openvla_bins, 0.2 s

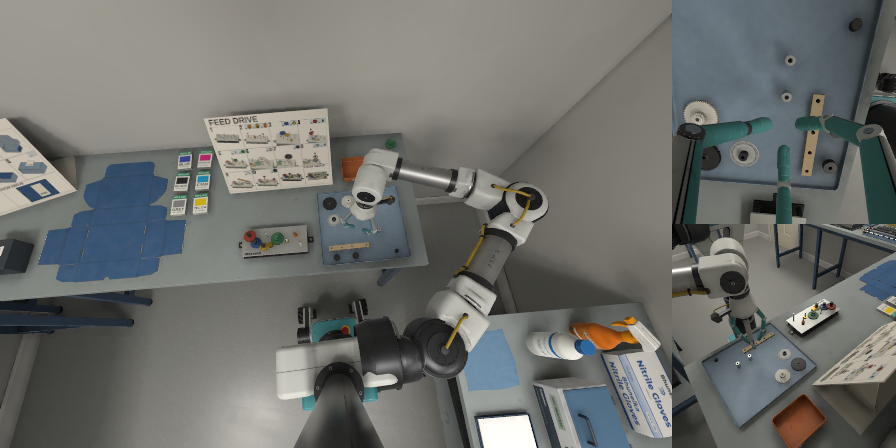R 83 4 962, -1 35 93, -32 88 -34, 30, tips 0 -22 199, 19 10 199, -19 11 200. Base. Camera 1791, 0 -36 -93

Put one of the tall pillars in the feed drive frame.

139 133 143 128 128 128 44 128 128 128 128 128 128 128 128 128 128 128 128
